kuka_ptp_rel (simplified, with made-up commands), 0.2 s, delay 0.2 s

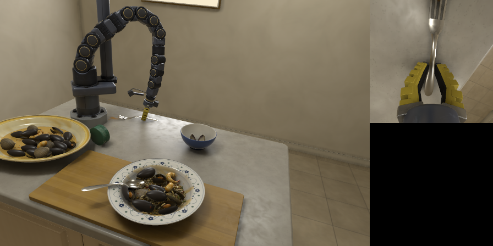R joints -71 17 -9 32 53 7 146, 62 248 19, -11 -24 -97, -91 41 0, 10. Camera 1132 -98 558, -79 42 -45, 43 90 8

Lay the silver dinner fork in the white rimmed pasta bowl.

PTP_REL {A1 2.17, A2 -1.75, A3 -3.57, A4 -0.47, A5 -0.63, A6 2.77, A7 1.48}
GRIP(8.6)
